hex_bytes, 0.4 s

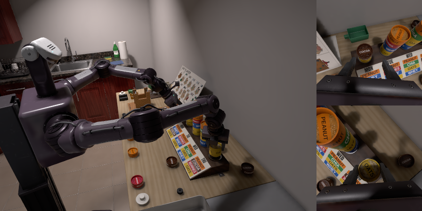R 227 620 761, 14 94 32, 91 0 -41, 55. L 103 576 1056, 63 77 -10, -16 0 -99, 71. Base. Camera 735, -3 45 89, 100 7 0

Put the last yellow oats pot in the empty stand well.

7BC80489E8008008008AC8008008008008008005AD800800800
